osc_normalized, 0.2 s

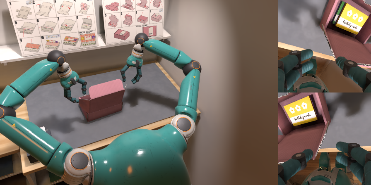R 496 -164 247, -17 28 -94, -20 -95 -25, 38, tips 0 -28 145, 12 27 147, -12 27 146. L 461 124 250, -11 -32 -94, 41 -88 25, 38, tips 0 28 145, 12 -27 146, -12 -27 147. Base. Camera -293 276 1024, 60 -40 -69, -44 -89 13

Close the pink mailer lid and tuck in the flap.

[-0.030, -0.011, 0.029, 0.071, -0.171, 0.334, 0.38, 0.000, 0.000, 0.000, 0.000, 0.000, 0.000, 0.000, 0.000, 0.000, -0.026, 0.012, 0.031, -0.039, -0.188, -0.332, 0.37, 0.000, 0.000, 0.000, 0.000, 0.000, 0.000, 0.000, 0.000, 0.000, 0.000, 0.000, 0.000]
